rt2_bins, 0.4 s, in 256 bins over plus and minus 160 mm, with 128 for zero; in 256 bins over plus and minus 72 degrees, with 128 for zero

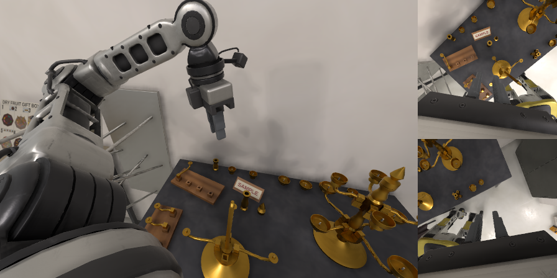R 334 -299 370, 18 7 -98, 35 -94 0, 24. L 334 300 371, 19 -7 -98, -34 -94 0, 24. Base. Head 48 33. Camera 99 67 558, 56 63 -54, 75 -66 0

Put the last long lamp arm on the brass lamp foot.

0 128 128 128 128 128 128 199 128 129 128 128 128 129 199 128 128 146 128 128
